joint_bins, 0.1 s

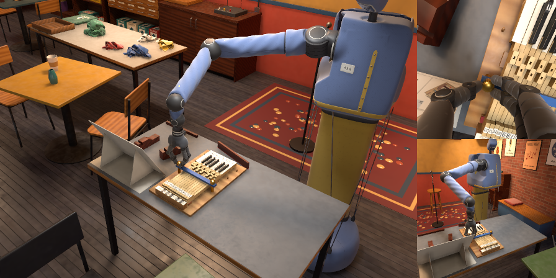R joints 60 75 -80 81 -71 -5 3, 636 -757 96, 0 0 -100, -3 100 0, 15, tips 0 -19 177, 15 18 178, -15 19 178. Torso joints 860. Base. Camera 1999 87 1293, -75 -37 -55, -45 89 2

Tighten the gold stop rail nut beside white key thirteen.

125 128 132 128 127 127 164 0 128 128 128 128 128 128 128 128 128 128 128 128 128
